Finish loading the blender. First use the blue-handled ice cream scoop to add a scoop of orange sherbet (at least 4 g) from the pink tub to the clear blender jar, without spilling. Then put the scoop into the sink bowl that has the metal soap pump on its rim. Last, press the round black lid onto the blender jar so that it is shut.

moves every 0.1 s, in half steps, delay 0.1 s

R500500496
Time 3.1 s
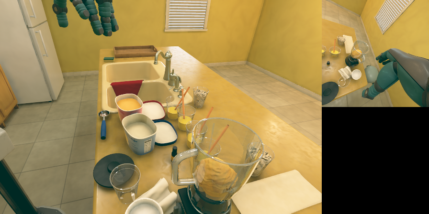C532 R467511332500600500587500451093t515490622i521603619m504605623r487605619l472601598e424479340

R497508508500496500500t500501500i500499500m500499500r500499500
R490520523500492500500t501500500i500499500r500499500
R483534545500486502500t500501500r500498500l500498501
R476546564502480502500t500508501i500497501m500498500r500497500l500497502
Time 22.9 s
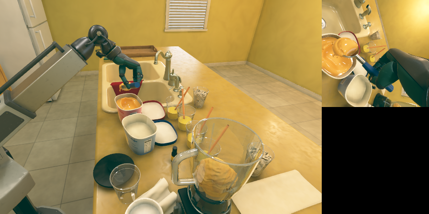C532 R471582424518590461584507554017t515529622i520560622m504560623r487558620l472557607e424548412

R500442496e502444502
R500444496e500448504
R500454496e502456502
R500456498e500458504
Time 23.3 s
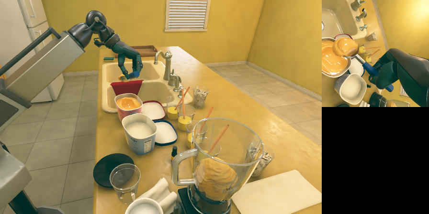C532 R471571424518590461584507554017t515529622i520560622m504560623r487558620l472557607e425536412

R500458496e500460502
R502464496e502464502
R502460496e502462502
R500458498e500460504
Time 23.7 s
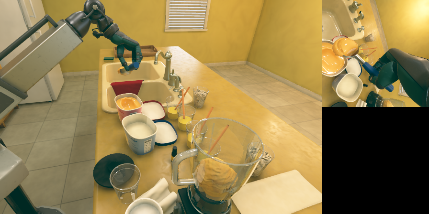C532 R471563424518590461584507554017t515529622i520560622m504560623r487558620l472557607e425528412

R500462498e500464504
R500466496e502470504
R502464496e502466502
R502462496e502462502
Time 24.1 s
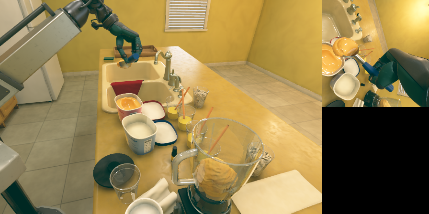C532 R471555424518590460584507554017t515529622i520560622m504560623r487558620l472557607e425520412

R500458496e500460502
R500462496e500462502
R500462498e500462504
R500456498e500456504
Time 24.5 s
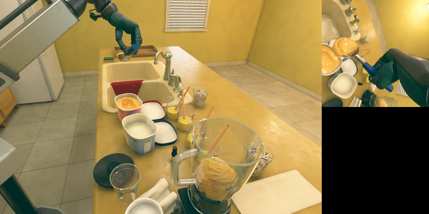C532 R471547424518590461584507554017t515529622i520560622m504560623r487558620l472557607e425512412

R500452496e500454502
R502458496e502458502
R502458496e502458502
R500454496e500454504
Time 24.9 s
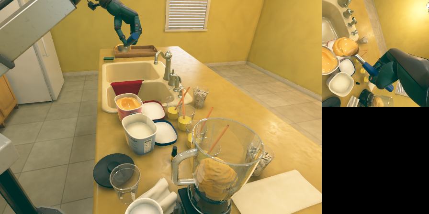C532 R471537424518590461584507554017t515529622i520560622m504560623r487558620l472557607e425503412

R500450496e500452502
R500454496e502456504
R502464496e502464504
R502474496e500474504
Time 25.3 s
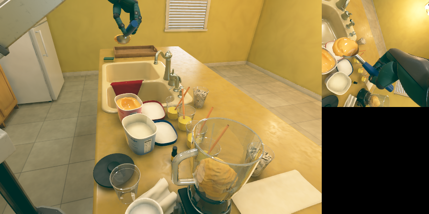C532 R471528424518590461584507554017t515529622i520560622m504560623r487558620l472557607e425493412

R502482496
hold
hold
R500496498
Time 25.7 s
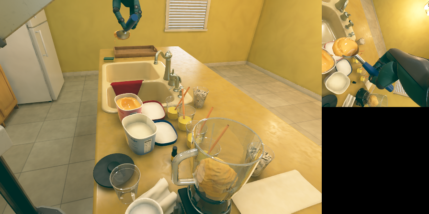C532 R471524424518590461584507554017t515529622i520560622m504560623r487558620l472557607e425490412

hold
hold
hold
hold
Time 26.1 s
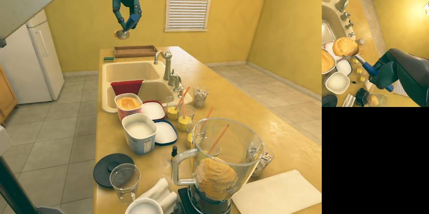C532 R471524424518590461584507554017t515529622i520560622m504560623r487558620l472557607e425490412

hold
hold
R514500475
R527502452500502500500
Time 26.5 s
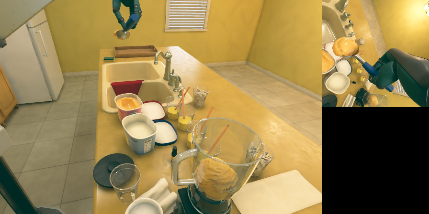C532 R471524424518590461584507554017t515529622i520560622m504560623r487558620l472557607e425490412

R541506427502504502500
R548508413502504502500
R555510404502504500500
R557508402500504500500
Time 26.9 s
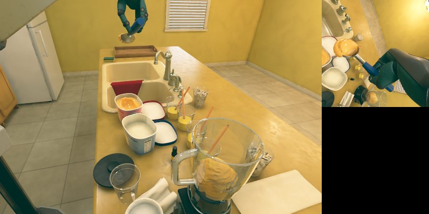C532 R477525413517590461585507553017t515529622i520560622m504560623r487558620l472557607e431491400

R557508400500504500500
R557508400500506500500
R557508400500506500500
R557506402498504500500
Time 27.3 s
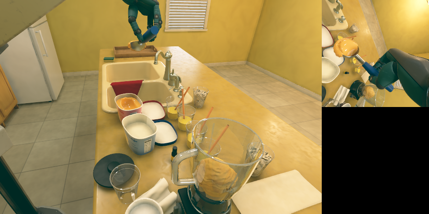C532 R490528390515591461586507550017t515529622i520560622m504560623r487558620l472557607e441493383

R555504402496504500500
R555504404494506498500
R555502404490506497500
R555500404488506497500
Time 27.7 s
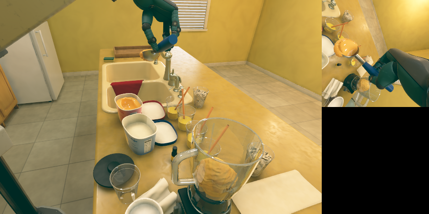C532 R502530369514590458588508546017t515529622i520560622m504560623r487558620l472557607e452494367

R555496406486506495500
R552494409484506493500
R552492411480506493500
R552492413478506493500
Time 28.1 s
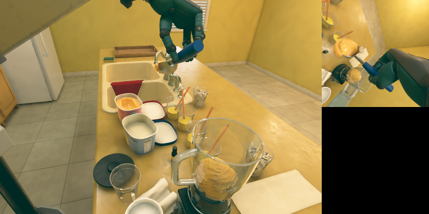C532 R513529349514585449590510542017t515529622i520560622m504560623r487558620l472557607e461495355

R552490413476506492500
R550488417474506492500
R550488419470506492500
R547490427469506490500
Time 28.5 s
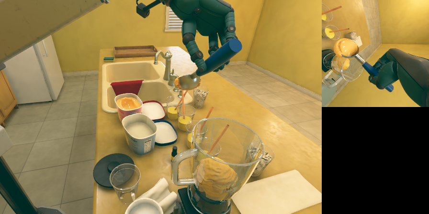C532 R524527330515574435593512535017t515529622i520560622m504560623r487558620l472557607e470496347

R538490442467504490500
R529490462463502489500
R519494481461502489500
R514496495463502489500
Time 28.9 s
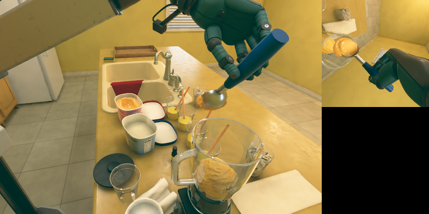C532 R532525317517558420595514530017t515529622i520560622m504560623r487558620l472557607e477501345

R508498505463500489500
R505500510461500491500
R503502512461500491500
R501506514463500491500
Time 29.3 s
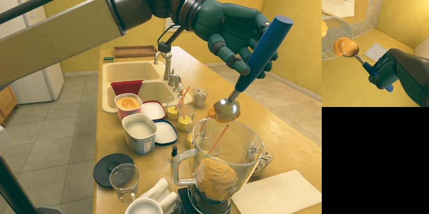C532 R535523316519528406596515524017t515529622i520560622m504560623r487558620l472557607e477511352

R501510516463498489500
R501512516463500491500
R501514516464500492500
R501514514466500492500
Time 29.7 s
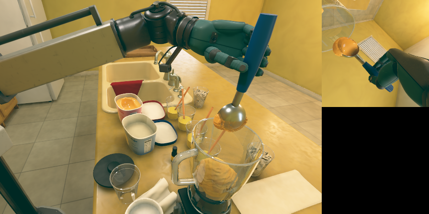C532 R535524320520500402597515520017t515529622i520560622m504560623r487558620l472557607e476525359

R499514510470500494500
R499510508478500494500
R500506502488500497500
hold
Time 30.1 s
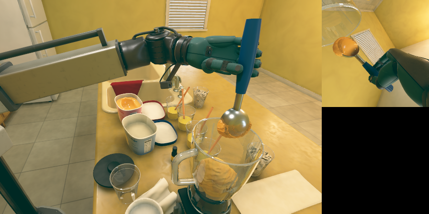C532 R536526323519478404598514517017t515529622i520560622m504560623r487558620l472557607e475536362

hold
hold
hold
hold
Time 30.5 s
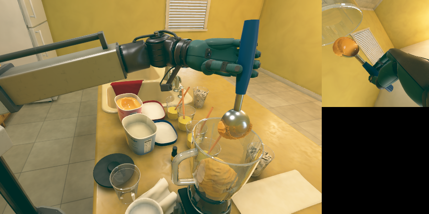C532 R536526323519476405598514516017t515529622i520560622m504560623r487558620l472557607e475537362

hold
hold
hold
hold
